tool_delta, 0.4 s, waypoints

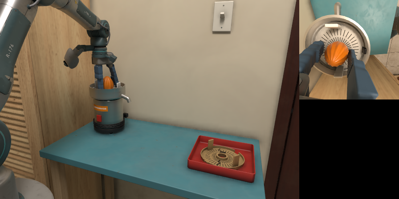R -214 228 976, 0 100 1, -71 1 -71, 66. Camera 439, 0 28 96, 100 0 0

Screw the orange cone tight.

R524489500500501400500
